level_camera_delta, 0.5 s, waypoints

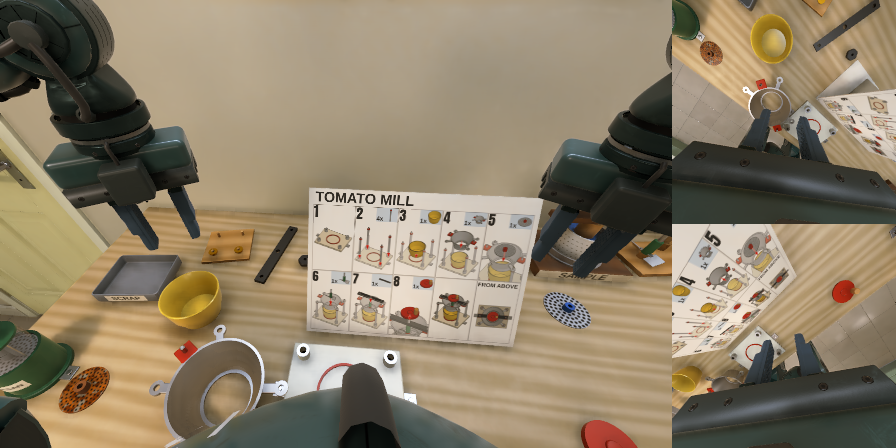R 259 229 198, 0 100 0, 82 0 -57, 31. L -208 231 240, 0 100 0, 91 0 42, 38. Base. Head 5 42. Camera 547, 0 67 74, 100 0 0

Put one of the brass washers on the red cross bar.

R500500500 L468620640500504500499 B501500500 E499500
